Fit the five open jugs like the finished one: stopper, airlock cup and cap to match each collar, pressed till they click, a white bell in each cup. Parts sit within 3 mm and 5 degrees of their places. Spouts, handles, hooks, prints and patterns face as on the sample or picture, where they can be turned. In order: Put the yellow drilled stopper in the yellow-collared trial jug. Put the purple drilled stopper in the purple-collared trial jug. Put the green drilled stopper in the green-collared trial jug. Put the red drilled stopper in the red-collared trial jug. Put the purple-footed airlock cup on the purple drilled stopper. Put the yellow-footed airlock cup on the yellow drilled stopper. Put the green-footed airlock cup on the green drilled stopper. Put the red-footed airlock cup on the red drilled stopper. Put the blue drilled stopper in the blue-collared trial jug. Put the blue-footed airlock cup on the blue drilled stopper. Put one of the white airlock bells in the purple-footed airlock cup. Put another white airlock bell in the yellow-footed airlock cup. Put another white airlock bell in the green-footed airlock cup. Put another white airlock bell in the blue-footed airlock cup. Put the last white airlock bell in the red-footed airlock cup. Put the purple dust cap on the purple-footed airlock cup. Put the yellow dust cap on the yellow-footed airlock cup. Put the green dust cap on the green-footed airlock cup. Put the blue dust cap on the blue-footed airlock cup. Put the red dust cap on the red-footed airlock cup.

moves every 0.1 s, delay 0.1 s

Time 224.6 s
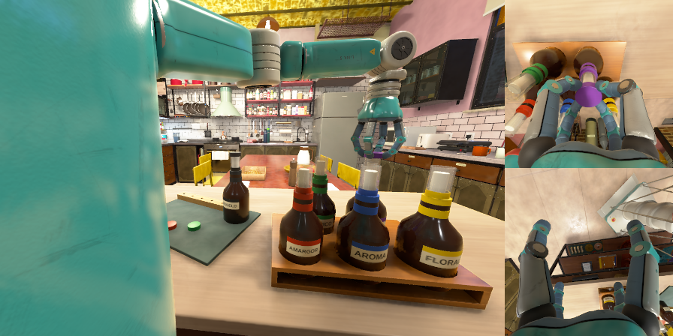C512 R586499191500600500449500586126t500427623i572500623m500572623r428500623e591460120 L574513351500600500580500560030t500521621i522500621m500478622r478500621e502466344 E559512

L499503499
hold
hold
hold
L499502500
L499506500
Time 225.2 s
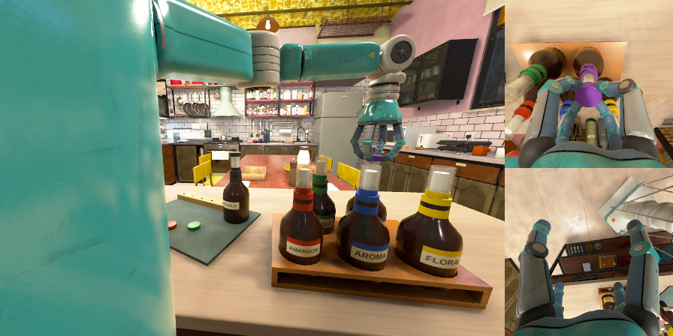C512 R586499191500600500449500586126t500427623i572500623m500572623r428500623e591461120 L574515351500600500580500560030t500521621i522500621m500478622r478500621e502467344 E559512

L499508500
L499510500
L499513500
L499515500
L499515500
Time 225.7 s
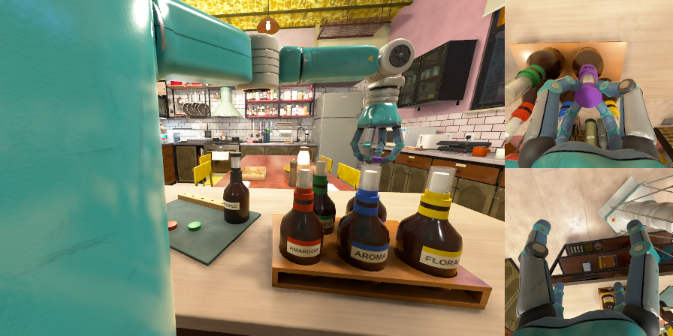C512 R586499191501600501449500586126t500427623i572500623m500572623r428500623e591461120 L574516351501600500580499560030t500521621i522500621m500478621r479500621e502468345 E559512

hold
hold
L499506500t500484492i476500488m500524488r523500488
L499499500t500499500i499500500m500501500r501500500
L500498500t500501500i501500500m500499500r499500500
Lt500502500i502500500m500498500r498500500
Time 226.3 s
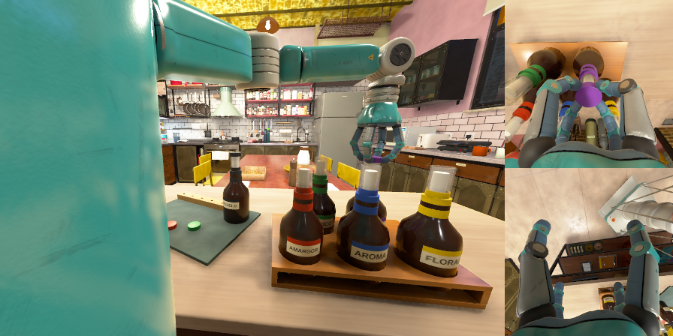C512 R586499191500600500449500586126t500427623i572500623m500572623r428500623e591460120 L573515351500600500580500560033t500523622i523500622m500476622r477500622e501467344 E559512

Lt500503500i502500500m500498500r498500500
L499497500t500506500i505500500m500495500r494500500
L499489500t500507501i507500501m500493501r493500501
L499479500
L494469500
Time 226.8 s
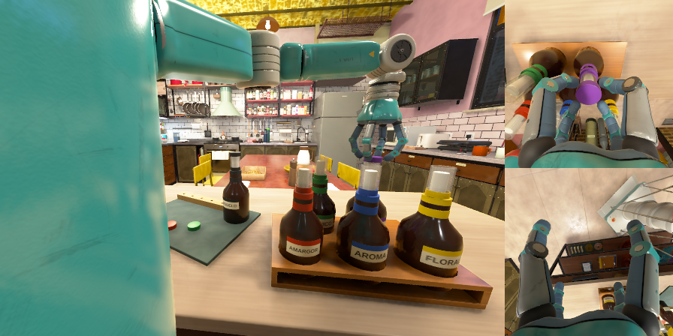C512 R586499191500600500449500586126t500427623i572500623m500572623r428500623e591460120 L573513351500600500580500560046t500530622i529500622m500471622r471500622e502467344 E559512

L486465500
L469472503t500501500e471481513
L454484505500499500500e455486521
L446497506e447497524
L446505505499499500500e446501520
